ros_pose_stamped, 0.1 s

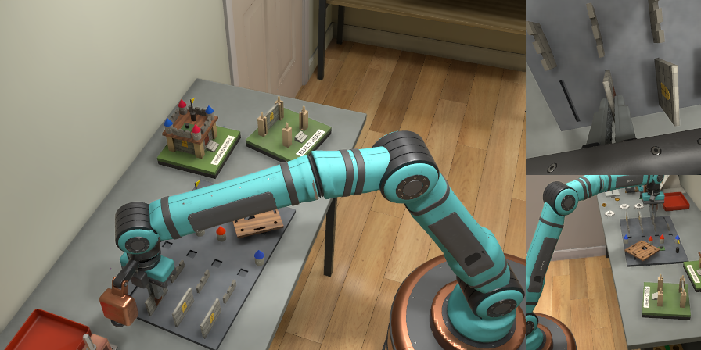R 876 250 56, 0 0 -100, -95 32 0, 6. Camera 491 995 1214, 11 -69 -71, -99 -12 -4
pose: {position: {x: 0.8759, y: 0.2496, z: 0.0565}, orientation: {x: -0.583, y: 0.813, z: 0.001, w: 0.000}}
gripper: {position: 0.0059}

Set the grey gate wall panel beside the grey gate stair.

pose: {position: {x: 0.8758, y: 0.2501, z: 0.0570}, orientation: {x: -0.583, y: 0.813, z: -0.001, w: 0.001}}
gripper: {position: 0.0000}
